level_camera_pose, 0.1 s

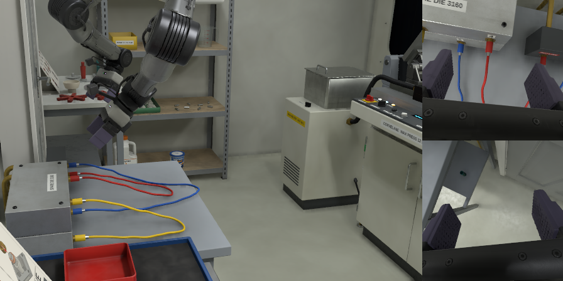R -403 471 1851, -38 81 -45, -77 0 64, 94. L -303 447 1326, -67 71 -20, -29 0 96, 94. Base. Camera 666, 1 32 95, 100 -3 0
R399618713462581455423500564094 L424612581433571480471500596094 B500500500

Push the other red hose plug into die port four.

L427609582432571480471500596094
